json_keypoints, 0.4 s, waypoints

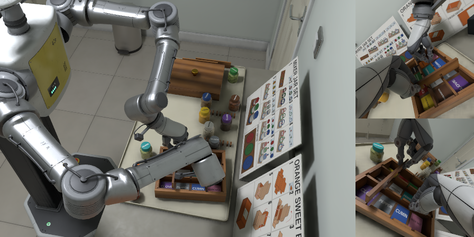R 673 -190 61, 1 0 -100, -8 100 0, 0, tips 17 42 135, 19 55 135, 7 47 80, -11 43 71. L 576 -123 96, 6 0 -100, -99 -8 -6, 0, tips 17 -41 134, 18 -56 135, 7 -48 68, -11 -47 60. Base. Camera 694 -827 1099, -11 64 -76, 99 16 0
{"right": {"points": [672.2, -189.6, 180.8, 674.1, -199.7, 60.8, 672.4, -179.7, 60.8], "thumb": [17.0, 41.7, 135.2], "index": [18.7, 54.7, 135.4], "middle": [6.8, 47.1, 79.9], "ring": [-10.6, 43.3, 71.2]}, "left": {"points": [569.0, -123.2, 215.4, 565.9, -124.2, 95.0, 585.8, -122.5, 96.2], "thumb": [17.0, -40.7, 133.7], "index": [17.9, -56.2, 135.3], "middle": [7.0, -48.5, 67.9], "ring": [-10.7, -46.6, 60.4]}, "base": [0.0, 0.0, 0.000]}

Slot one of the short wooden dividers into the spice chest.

{"right": {"points": [672.1, -189.5, 178.3, 673.8, -199.6, 58.4, 672.2, -179.7, 58.3], "thumb": [17.9, 48.5, 133.3], "index": [18.7, 52.5, 134.4], "middle": [6.9, 47.1, 75.8], "ring": [-10.5, 43.3, 67.0]}, "left": {"points": [570.0, -122.5, 212.3, 568.0, -124.3, 91.9, 587.9, -122.4, 93.2], "thumb": [20.0, -71.7, 119.7], "index": [24.9, -24.2, 117.3], "middle": [6.9, -48.2, 68.0], "ring": [-10.7, -45.9, 60.7]}, "base": [0.1, 0.0, 0.000]}
